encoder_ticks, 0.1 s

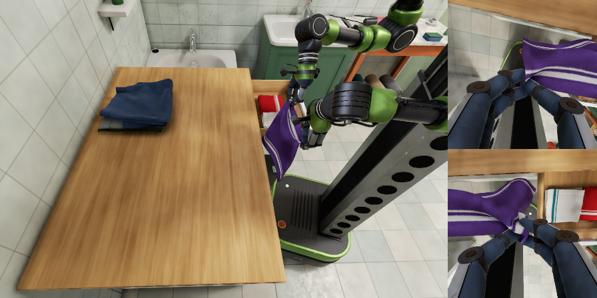R joints -31 -16 119 38 -91 103, 306 -9 1023, 7 2 -100, 36 -93 1, 0, tips 0 -10 145, 12 4 146, -12 4 146. L joints 12 -39 133 39 -85 101, 245 186 1021, 1 0 -100, 41 -91 0, 0, tips 0 6 144, 12 -3 146, -12 2 144. Torso joints 833. Base. Camera 380 705 1564, 15 -60 -78, -96 -28 3
1695,1867,3404,2482,1010,3224,0,0,-10,145,12,4,146,-12,4,146,2184,1603,3559,2492,1084,3201,0,0,6,144,12,-3,146,-12,2,144,833,0,0,2048

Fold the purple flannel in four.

1700,1883,3345,2489,1029,3205,0,0,14,132,12,-14,137,-12,-14,137,2196,1621,3505,2497,1099,3173,0,0,-14,132,12,14,136,-12,13,138,833,0,0,2048
